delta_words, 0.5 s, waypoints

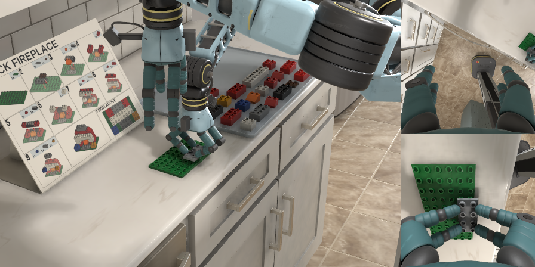R -22 794 1330, 0 100 0, 86 0 -51, 20, tips 19 -18 108, 19 18 108, -19 18 108, -19 -18 108. L -60 452 923, 0 100 0, 8 0 100, 112, tips 19 66 131, 19 -66 131, -19 -66 131, -19 66 131. Base. Camera 1726, -1 48 88, 100 1 0

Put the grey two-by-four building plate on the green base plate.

R left 3 down 9 away 3 tipaway 0 close 15t500501499i500496498m500497498r500504498 L right 0 tipaway 0 B500501500
